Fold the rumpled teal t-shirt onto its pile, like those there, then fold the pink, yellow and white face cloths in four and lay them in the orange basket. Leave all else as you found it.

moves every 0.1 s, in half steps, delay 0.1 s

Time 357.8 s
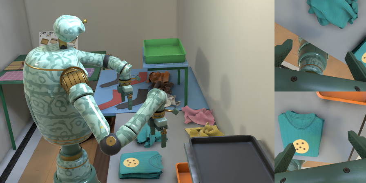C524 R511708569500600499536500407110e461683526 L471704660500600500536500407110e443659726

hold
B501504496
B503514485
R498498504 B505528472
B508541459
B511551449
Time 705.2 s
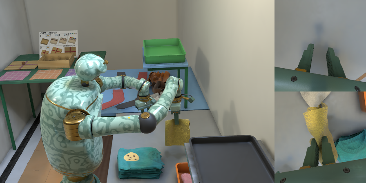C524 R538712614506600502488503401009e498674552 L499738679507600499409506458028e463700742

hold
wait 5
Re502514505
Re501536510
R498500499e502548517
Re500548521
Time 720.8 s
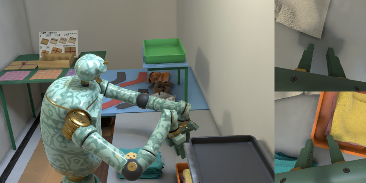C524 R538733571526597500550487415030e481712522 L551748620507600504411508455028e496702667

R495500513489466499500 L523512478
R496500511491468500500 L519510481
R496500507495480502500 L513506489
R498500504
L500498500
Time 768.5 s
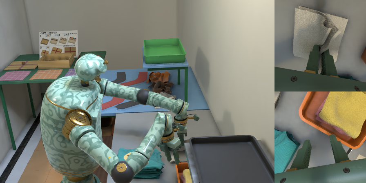C524 R528731557521598500568485429040e473703505 L543741608504600503499503400008e497694664

L499528472
L500526475499500497500
L499526477
L499526481499500497500
L499524486
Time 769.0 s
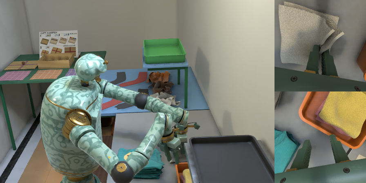C524 R528731557521598500568485429040e473703505 L543749601505600504499504400008e494696654

L499514490499500497500
hold
hold
hold
L501504498
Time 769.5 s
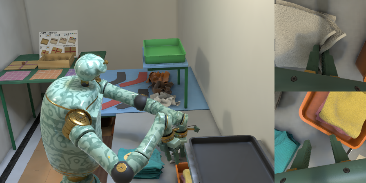C524 R527731557521598500568485429040e472703505 L543752599507600503500504400008e493697652

L501508498498500499500
L499506497
L499504497497500501504
hold
L499502497498500499504
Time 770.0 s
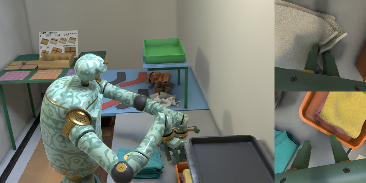C524 R527731557521598500568485429040e472703505 L544753598507600502500502400012e493698652

L499500497498500499500
L499498497498500499508
hold
L498498499497500501500
L498498499
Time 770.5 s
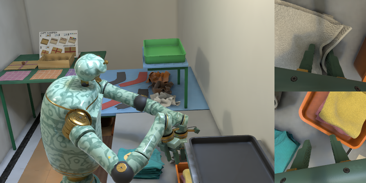C524 R527731557521598500568485429040e472703505 L544753598507600501500501400024e493698652

hold
hold
L500496491496500498504
L501492482494502499507
L499488481491502500500
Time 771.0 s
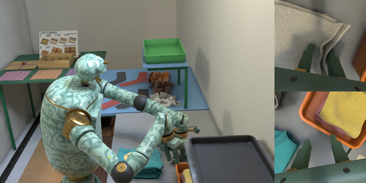C524 R528731557521598500568485429040e472703505 L544753596507600498499498400031e493698652

L500482484490500501500
L500474488493500501500
L499464490494500499500
L499452493494500499500
L499446497496500500503
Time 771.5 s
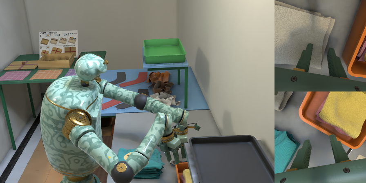C524 R528731557521598500568486429040e472703505 L544746593507599491499491400031e494696652

L498464499
L498486499
hold
hold
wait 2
R500500504500504500500 L494492540501504498500
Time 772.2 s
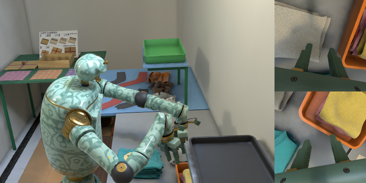C524 R527731557521598500568485429040e472703505 L544740592507599490499490401034e495693653

R502500508500508500500 L486486579502508496504
R504498518499508502500 L482486600504508497500
R505498521499508502500 L480488596504508497500
R505502521500510500500 L478488590504510497500
R506502526500510500500 L476490590505510498504
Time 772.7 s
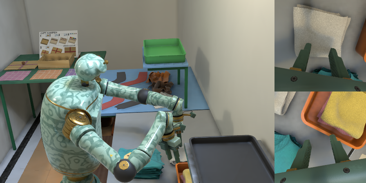C524 R528731560520598498564486425040e475702507 L540737611510599491493492401038e498698675

R505502532500508500500 L474492589505508498500
R507500533500508500503 L474492586504508497500
R509502534502510501500 L473494583504510497500
R509502537501510503500e523500533 L469498581505510498504
R511502542499514502500e528498540 L465500581505508498500
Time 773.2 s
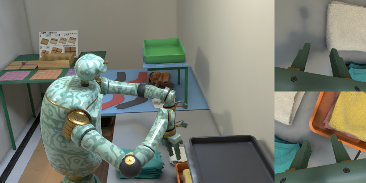C524 R531732568519598497557486419043e480700513 L534735633514599493484496401042e495698699

R512502550499520502500 L461500584505508498500
R514504558498522504500 L453504586504510500500e459506580
R516502566498522504500 L448506588504510500505e451508581
R517504573497522501500 L446506587505508498500e445504579
R517504578497520501503 L444506581504508500500
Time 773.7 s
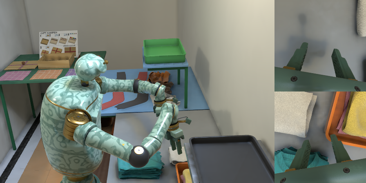C524 R535733582516598492543486411043e489698527 L523736655515599496475500403051e485699720

R517504578499520502500 L448506570504508500500
R518506576499522502500 L456506560505508498504
R516510570499522502500 L469504545505510498500
R513512564499520502500e511498576 L477502529504510500500
R511518556498518504500e504504573 L488500514
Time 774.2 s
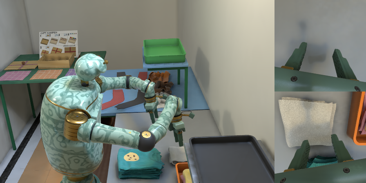C524 R539735602511598487524484404046e496693548 L511737673517598499468505405055e471699736

R510526549496514503500e501506569
R509538546496512503500e496512566
R508548543495514504500e489518569
R507556538495514504500
R504558534496512503500
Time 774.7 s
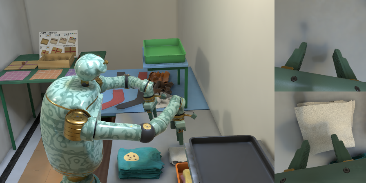C524 R542744616505598481510481402046e496695568 L509737674517599500466506406055e470698738

R503536520
R501514507
hold
R498500499500500500500
hold
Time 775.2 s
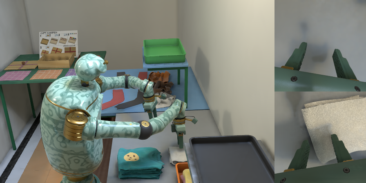C524 R543752620503598479505479402046e494697577 L509737674517599500466506406055e470698738

R500498500
hold
hold
R499500493507500499511
R501502485512500500521
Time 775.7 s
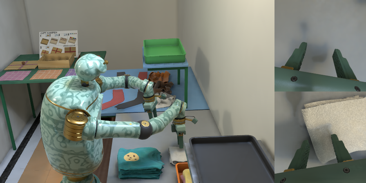C524 R543751620503598480505479402046e494697577 L509737675517599500466506406055e470698738

R502504483513500500500
R499504490512500502500
R497506496
R499510497503500499500
R500516500
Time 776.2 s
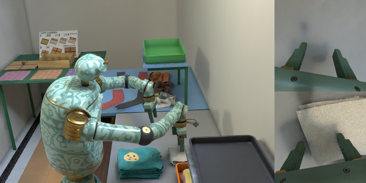C524 R543753617502599489505489401067e494701569 L509737674517599500466506406055e470698738

R500518500
R498522499
R498524499
R498516499
hold
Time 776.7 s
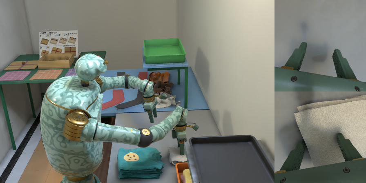C524 R543759617502599489505489401067e494703569 L509737674517599500466506406055e470698738

hold
hold
R499502502500500500495
R500502504497500501490
R499502506
R498502508500500500493
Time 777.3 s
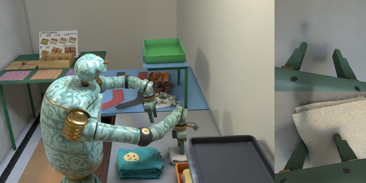C524 R543758618502599487505487401057e493703571 L509737674517599500466506406055e470698738

R498502508498500499500
R498504508498500499495
R498504508497500501500
R498502508
hold
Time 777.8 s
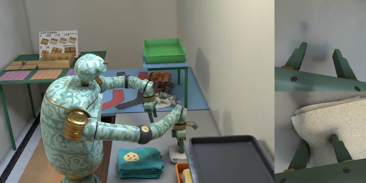C524 R543758619503599484506484401046e493702574 L509737674517599500466506406055e470698738

hold
hold
R499504497500502500490
R499504493498502499490
R499504490498500499493
R500506488497500501490
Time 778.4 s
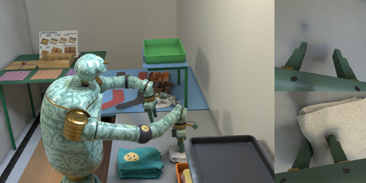C524 R543758619503599483505483402036e493702575 L509737674517599500466506406055e470698738

R499506490499500502492
R499506490499500502490
R499508490 L500500500
R499508490497500501490
hold
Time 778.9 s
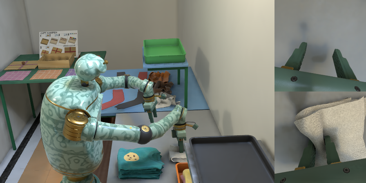C524 R543758617503598482505482402016e493702574 L509737675517599500466506406055e470698738

R499510493497500501492
R499510493497500501492
R498510495497500501493
R498510495497500501493
R498510495500500500493
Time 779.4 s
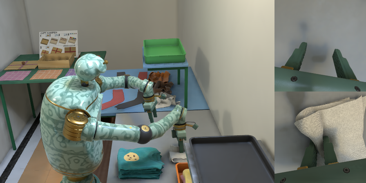C524 R543758617503598480505480402014e493701574 L509737675517599500466506406055e470699738

hold
hold
hold
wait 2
R498496492
R500482488502500501500
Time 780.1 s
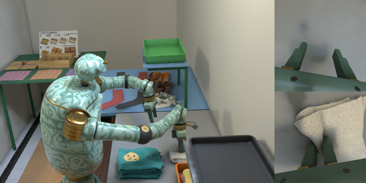C524 R543758617504598480505480402013e493702574 L509737675517599500466506406055e470699738

R500472488
R500462488502500501500
R499456490503500499500
R498456487
R498454487504500500500
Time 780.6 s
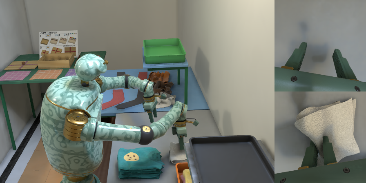C524 R543750614504598482505482402012e495699568 L509737675517599500466506406055e470698738

R499450486505500498500
R499448486506502497500
R499444486506502497500
R498442483505500498500
R499442481505500498500
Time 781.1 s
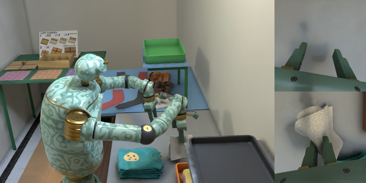C524 R543737610506599487504487401012e497693560 L509737675517599500466506406055e470698738

R499440481506502497500
R501436478507504495500
R503436474506504494500
R505434473506504494500
R506432472508504493500
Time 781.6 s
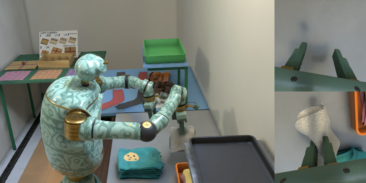C524 R544719604511599493502492400012e498681550 L509737675517599500466506406055e470698738

R505434471508504493500
R501458482
R500484496
hold
R500500500
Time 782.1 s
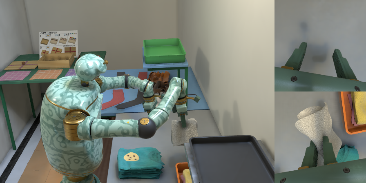C524 R545708599514599496500496400012e497676545 L509737674517599500466506406055e470698738

hold
hold
hold
hold
hold
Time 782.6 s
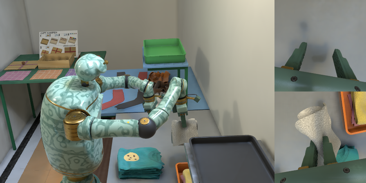C524 R545708599514599496500496400012e497676545 L509737675517599500466506406055e470698738

hold
hold
hold
hold
hold
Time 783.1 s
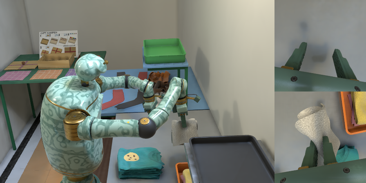C524 R545709599514599496500496400012e497676545 L509737675517599500466506406055e470698738

hold
hold
hold
hold
R506496485499488497500e499512493
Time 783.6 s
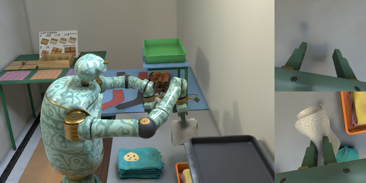C524 R545709599514599496500496400012e497676545 L509737675517599500466506406055e470698738

R513494468497476496500e499518486
R517494461496470498500e496518482
R516494463495468497500
R515494465494468494500
R516494463494468494500
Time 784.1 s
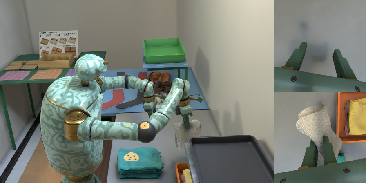C524 R549707591517599497522493403012e496681541 L509737675517599500466506406055e470698738

R516494463495468497500e495502479
R517496461495468497500e495502479
R517496464494468494500
R517496464494466494500
R517496464493466496500
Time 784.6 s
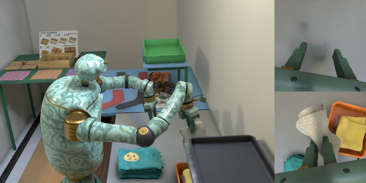C524 R554706581521598498549488414012e495683536 L509737674517599500466506406055e470699738

R517498461493468496500
R517498461493468496500
R518498462494468494500
R517500464493468496500e495506488
R518500462491468495500e495502488
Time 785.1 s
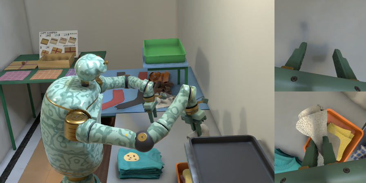C524 R558706572524597500570483431012e494686534 L509737674517599500466506406055e470699738

R518498462491468495500
R518500462489468496500
R518502462489468496500
R520502463489468494500
R519502460491468495500
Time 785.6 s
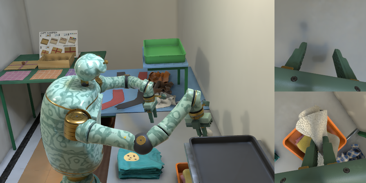C524 R564707562526596499586476455012e493687532 L509737674517599500466506406055e469698738

R518502462490468497500
R520504463489468496500
R521504461489468494500
R521504461489466494500
R520504463489468494500
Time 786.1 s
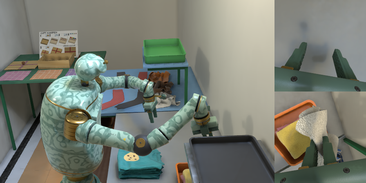C524 R570708552529596500594471484012e493689531 L509737675517599500466506406055e469698738

R512502477493480496500
hold
hold
R497498501
hold
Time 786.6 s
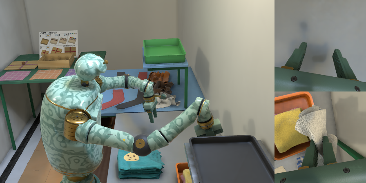C524 R572709547531595500595469499012e493688531 L509737674517599500466506406055e469698738

hold
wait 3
R500518504499498497500
R501540507498498495500
R500548504499498493500
R500542504500498491500
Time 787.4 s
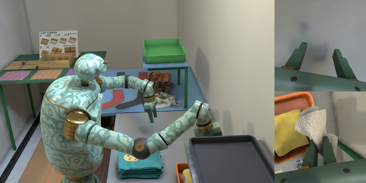C524 R573716548534594500594466499012e491694529 L510737674517599500466506406055e469698738

R496534503500498491500
R494530499498498492500
R491528500499500493500
R488526500499500493500
R482522499500500491500
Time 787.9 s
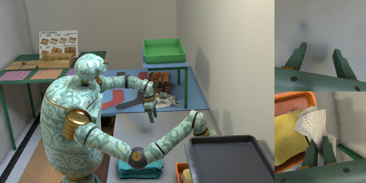C524 R571724548540592500592460499012e487702525 L510737674517599500466506406055e469698738

R478520499500498491500
R473518499500498491500
R470518500499500493500e475534479
R468520501499500493500
R467522502
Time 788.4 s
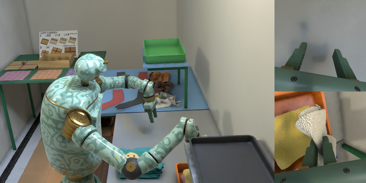C524 R565729548545589500589455499012e481709520 L509737674517599500466506406055e470698738

R465522501500500496500
R464522499501500494500
R464524499
R466524500499500497500
R468524501499500497500
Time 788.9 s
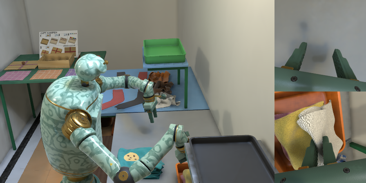C524 R554737548549587500587451499012e471717513 L509737674517599500466506406055e470699738

R470524500
R475522500499500497500
R477520501
R481516501
R484514500
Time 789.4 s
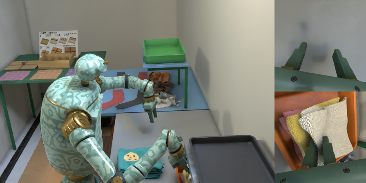C524 R548742549550587500587450499012e466720510 L509737674517599500466506406055e470699738

R489508499
R496502500
hold
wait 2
R499498502501500498508
hold
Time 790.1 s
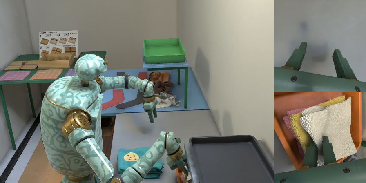C524 R547744548550587500587450499012e464721509 L509737674517599500466506406055e470699738

R498500499500500500510
R498500499500500500507
R498498499500500500506
hold
hold
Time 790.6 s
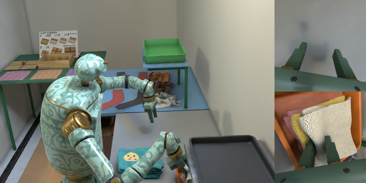C524 R546744548550587500587450499030e464721509 L509737674517599500466506406055e470699738

hold
R496494500
R490488501499500502500
R486480501500500504503
R481472501500500504500
R475464500502500505508
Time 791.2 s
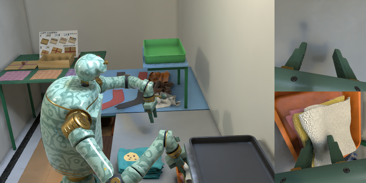C524 R544741549548588500588452499033e465719507 L509737674517599500466506406055e470699738

R470456500501502507500
R466454500502504508509
R461456497502504508500
R456464497503506506512 L498498499500500500511
R456474497505512507500
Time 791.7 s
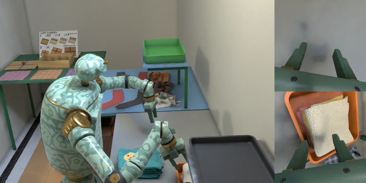C524 R537731548544590500590456497050e465712503 L509737675517599500466506406055e470699738

R455482496508516507512e488478480 L500500500500500500511
R452484496508516507500 L499500502
R448488495506514506512 L497498501501500498511
R447488494506514506500 L498498499
R444492494508516507512 L500500500500500500511
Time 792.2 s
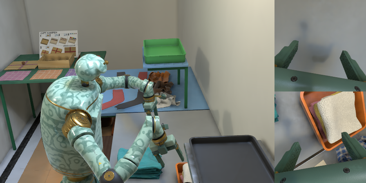C524 R523725547539592499590461482086e460703495 L509737675517598500466506406088e470698738

R444494494508516507500 L500500500
R440494492508516507512 L500498500500500500511
R436496492508516507500
R448498495506512506500
R474500497
